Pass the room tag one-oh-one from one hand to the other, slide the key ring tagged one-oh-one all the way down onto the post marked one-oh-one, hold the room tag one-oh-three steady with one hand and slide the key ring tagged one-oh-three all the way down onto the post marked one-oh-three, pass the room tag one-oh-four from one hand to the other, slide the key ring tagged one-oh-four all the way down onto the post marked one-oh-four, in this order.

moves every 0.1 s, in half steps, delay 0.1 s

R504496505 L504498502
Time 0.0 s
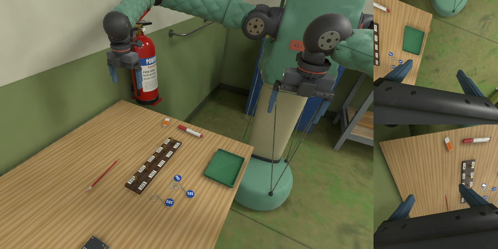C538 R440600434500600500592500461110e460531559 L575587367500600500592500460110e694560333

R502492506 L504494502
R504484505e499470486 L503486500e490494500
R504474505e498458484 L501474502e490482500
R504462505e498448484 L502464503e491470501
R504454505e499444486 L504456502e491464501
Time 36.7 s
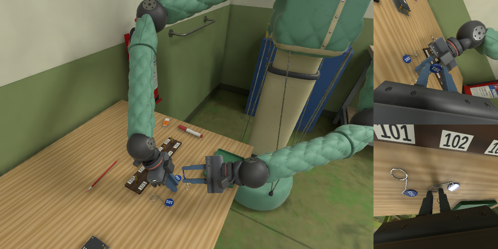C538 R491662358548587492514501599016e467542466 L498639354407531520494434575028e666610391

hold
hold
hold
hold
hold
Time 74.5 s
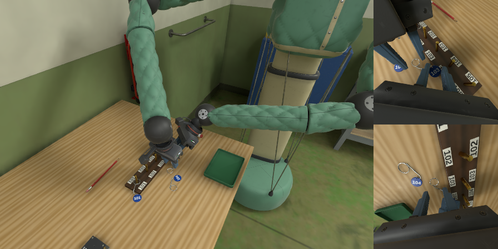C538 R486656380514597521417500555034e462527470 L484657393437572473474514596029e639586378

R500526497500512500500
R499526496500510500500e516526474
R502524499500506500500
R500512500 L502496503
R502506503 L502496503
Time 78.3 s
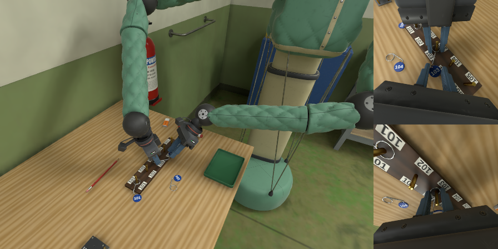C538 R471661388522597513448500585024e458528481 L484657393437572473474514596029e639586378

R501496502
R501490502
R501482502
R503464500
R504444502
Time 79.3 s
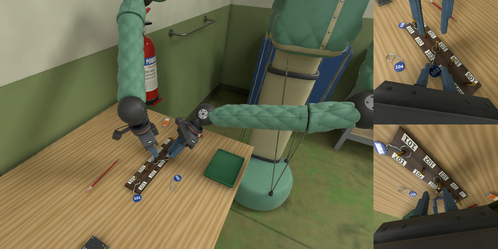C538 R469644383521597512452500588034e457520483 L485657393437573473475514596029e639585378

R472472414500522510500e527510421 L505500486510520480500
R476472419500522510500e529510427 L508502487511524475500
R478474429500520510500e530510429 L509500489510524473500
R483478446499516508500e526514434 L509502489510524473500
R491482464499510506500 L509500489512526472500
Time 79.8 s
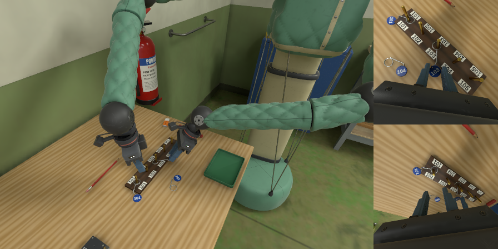C538 R461638359515599508473496596034e463519465 L486659389450586491497508600029e631571371

R497488482 L509502491510522476500
R500492493498502501500 L507508493507516483500
L506512495505510489500
L504514499
L504512499500500500510
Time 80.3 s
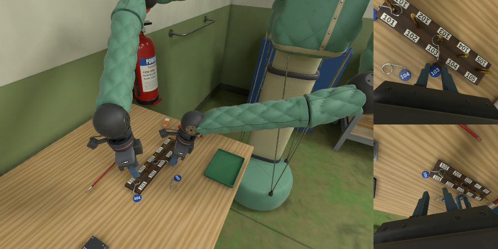C538 R460636355513599507476496597034e463519463 L487662387465594505513500599029e626568373

L503504500
hold
R503496500
L503492500
L503478500
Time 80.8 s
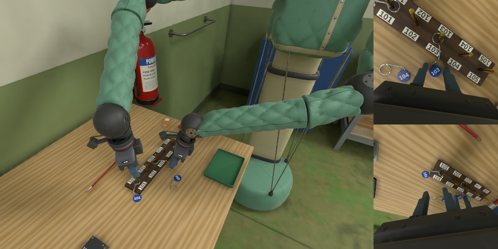C538 R460636355513599507476496597034e463519463 L487663387465594505513500599039e626568373

L504458502
R504494502 L504436502
L503434500
L502450503
L502472503
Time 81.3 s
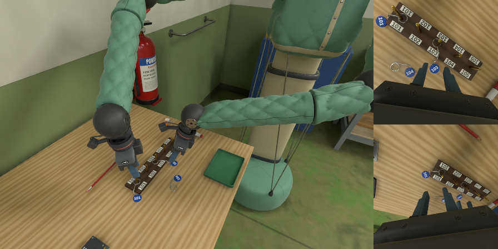C538 R460636355513599507477496597034e463519463 L487652387465594504513500599039e627563369

L501486502
L501494502
hold
hold
hold
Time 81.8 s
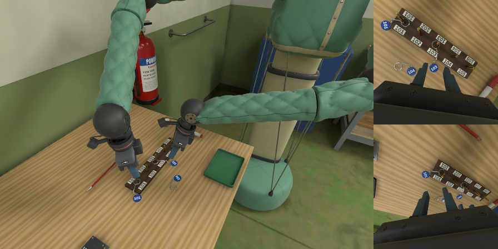C538 R460636355513599507476496597034e463519463 L486648387465594504513500599039e627561368

R511498505501502502500 L516492501501498502500
R521504509500506503503 L530488500505494504500
R539510516499514506500 L552484500509488506500
R556516523499520508504 L572480500513482511500
R570522528499522508500e504508495 L586476497515480514500
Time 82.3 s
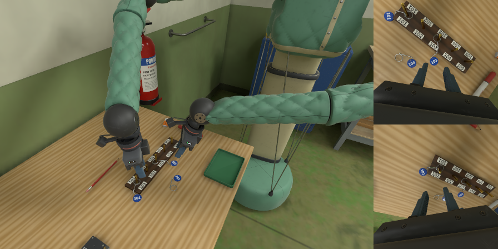C538 R467639358510599506486496599038e462518465 L497646387460591507504495600039e640563361

R577528531499526508500e506506491 L596476497517478513500
R577536531497528510500 L599476497519476513500
R571542530497528510500 L595476498519476513500
R564548530497526507500 L594476496518478514500
R554546523496524505500 L594476496517478513500
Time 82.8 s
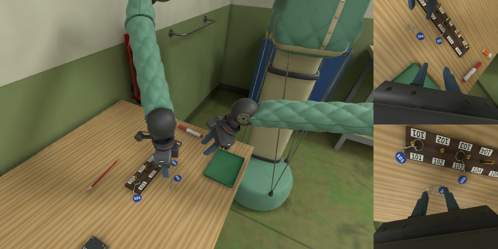C538 R485649365503600502509498600038e462518466 L520640386448585510486479597039e667569354

R541538519496518505500 L592478497517478513500e608524496
R525520511498510504500e513516473 L578478498515482511500
R514508505e511510477 L556484499510488507500
R506498501500502500500 L533490501506492505500
L516496501
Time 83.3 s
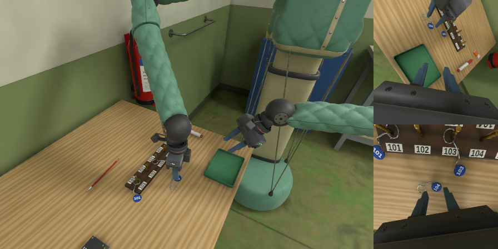C538 R493656368500600500521500598038e463521464 L540635385438578511473465590039e697575353

L508498501
hold
hold
R504496502
hold
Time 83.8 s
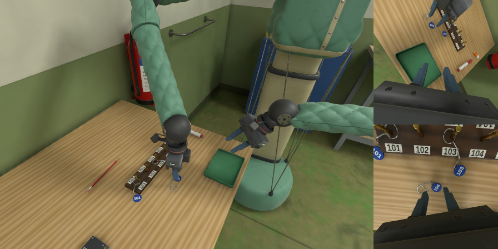C538 R493656368500600500521500598038e463521464 L541635384438577511472465589039e698576353

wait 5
L501498502
hold
hold
hold
R502506503
R501518504501500502497
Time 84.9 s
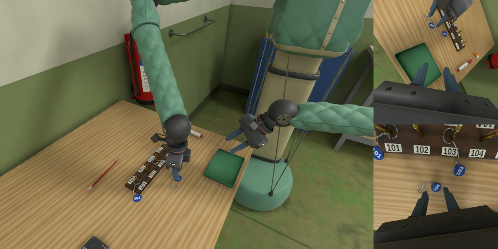C538 R493656368500600500521500598038e463522464 L541635384438577511472465589039e698576353

R501526504
R501526502
R502522503
R502516503
hold
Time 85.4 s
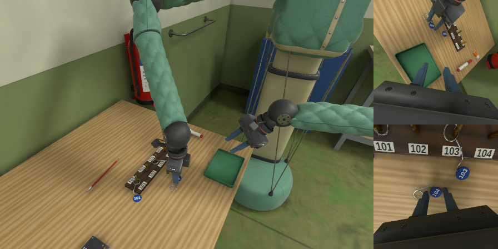C538 R492664369500600500521500598035e465526462 L541635384438577511472465589039e698576353

hold
R503500500500500500490
hold
hold
hold
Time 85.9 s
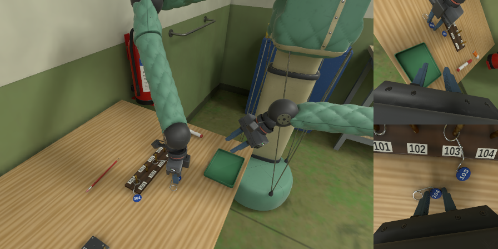C538 R492664369500600500521500598029e465526462 L541635385438577511472465589039e698576353

L501498502503498500500
L496496498507496503500
L490494493511494505500
L477490485517488507500
L468488479525484511500
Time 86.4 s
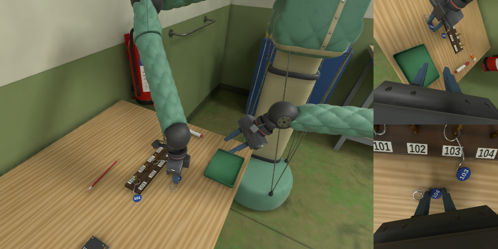C538 R492664369500600500521500598029e465526462 L538634383435574514469456584039e697578355

L464488477529482513500
R503496500 L464488477529482513500
R503482500 L462486475529482513500
R503466500499502498500 L462486475529480513500e476518515
R503452500499508488500 L464486477529480513500e475518516
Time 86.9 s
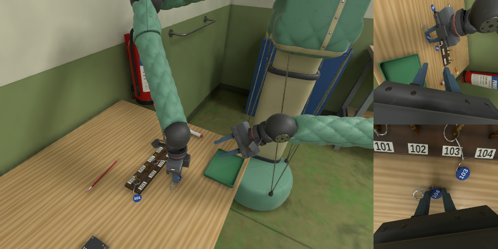C538 R492662369500600500522500598029e465526463 L528632376425562521463433565039e695583358

R503448500498514477500 L464484477528482512500e472522520
R502448496498516470500 L464486477531484512500
R502450496498518467500 L462486475531484512500
R502452496499520468500e494512522 L464488474531486512500
R500450493499520468500 L464488474533486511500
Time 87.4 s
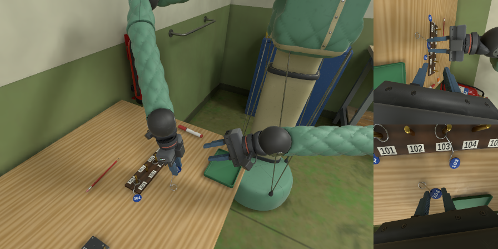C538 R492650368523597497535495594029e461524472 L517629369415547524463415537039e690589363

R500450490498518467500 L465486476533488511500
R498452494498518467500 L465484476533488511500
R496454495501518467500 L465486479533490511500
R493454493501518467500 L465486476533490511500
R492460489501518467500e506526498 L465486476534492510500
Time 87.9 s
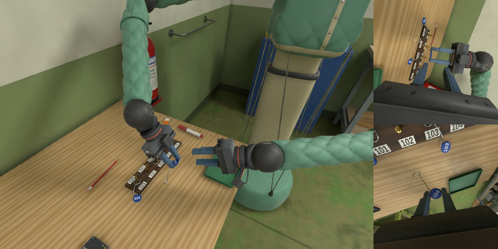C538 R491637366551586490547482586029e458527482 L506626362409530528470405504039e682598372

R488460487503516466500 L465486476534494510500
R485462486505516466500 L464484474534494510500
R482464486505514466500 L465486476534494510500
R479466485505514466500 L466484473535494511500
R478468484507512465500 L467486475535494511500
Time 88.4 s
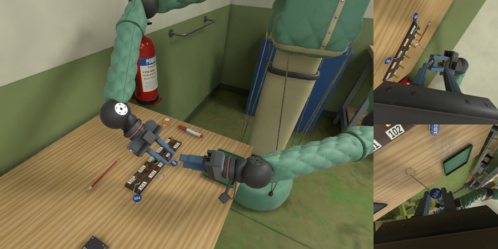C538 R485627361575564483551461577029e459533484 L495623354405510530480408467039e665605385

R474468482507512465500e524562465 L465484476536494509500
R473470480509512464500e533580466 L465482479536496509500
R470474482509512464500e537584463 L464484484534496510500
R470476482507510465500e541580455 L462484495534498510500
R470474482509510464500e546578447 L461482504534502510500
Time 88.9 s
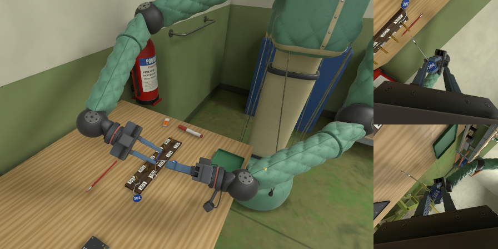C538 R477620356589541479543441569029e463546481 L485620349404494527488421440039e652606392

R473474483508510467500e548570443 L464482509531504509500
R481482487505508476500e541552448 L476486508525502507500
R491488494504506485500e533538454 L486488508516502505500
R500490497504502492500e529526459 L495492504508500501500
R500492500e526520461 L501492502503500500500
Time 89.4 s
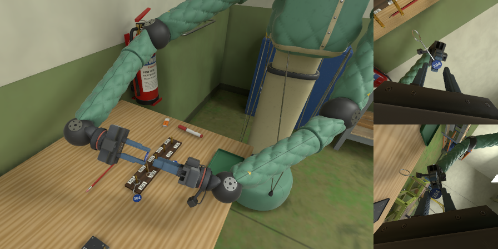C538 R471616352594521474533429562029e470559476 L477618350406481527491436424039e639603398

R503496500499500498500e523520464
Re523518466
hold
L501494502
hold
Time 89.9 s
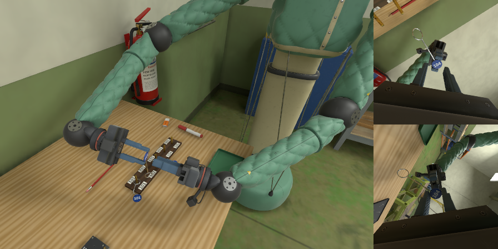C538 R471616352595519474532428562029e472562475 L477618350406481527491437423039e638603398

hold
hold
hold
hold
L503496500
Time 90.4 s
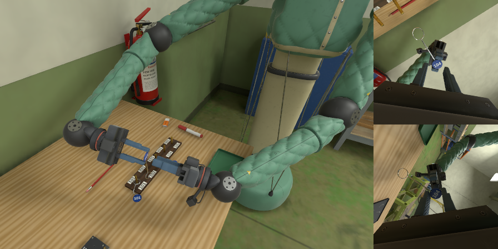C538 R471616352595519474532428562029e472562475 L477618350406481527491437423039e638603398

hold
hold
hold
hold
hold
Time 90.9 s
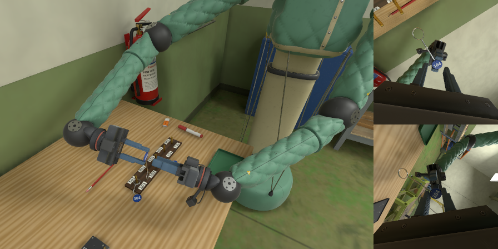C538 R471616352595519474532428562029e472562475 L477618350406481527491437423039e638603398

hold
hold
hold
hold
hold
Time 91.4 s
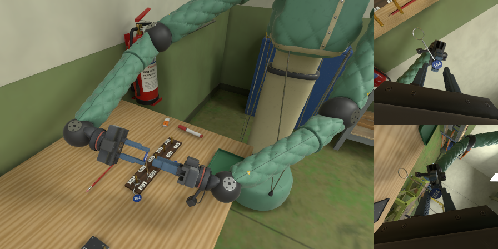C538 R471616352595519474532428562029e472562475 L477618350406481527491437423039e638603398

hold
hold
hold
L495490504501496502500
L485486503502494503500
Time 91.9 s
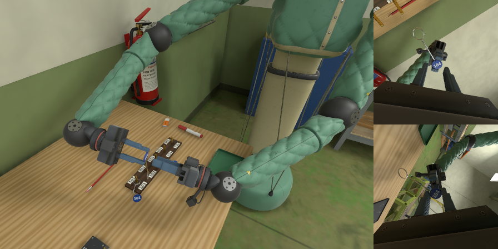C538 R471616352595519474532428562029e472562475 L476617350405481526491437423039e638603398

L477486506502496503500
L477486506501496502500
L480486507
L486490505
hold
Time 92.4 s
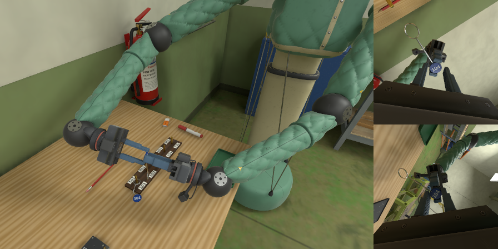C538 R471616352595519474532428562029e472562475 L469615352405479523495438422039e631601401

L501494502
L504496502500498500486
hold
hold
L503494500
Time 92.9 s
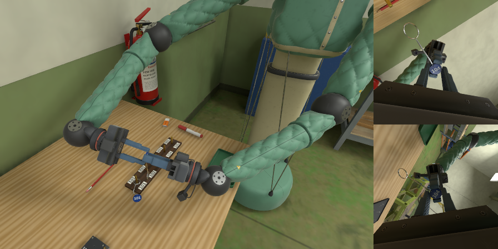C538 R471616352595519474532428562029e472562475 L469615352405479522496438422029e631601401

hold
hold
hold
hold
L506494501
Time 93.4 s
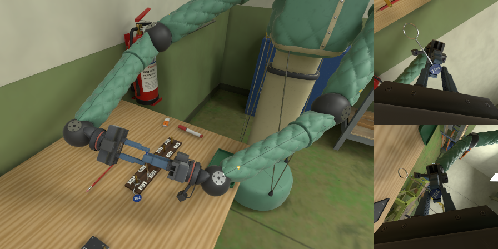C538 R471616352595519474532428562029e472562475 L469615352405479522496438422029e631601401

L506492498
hold
hold
R502498503501500502500
hold
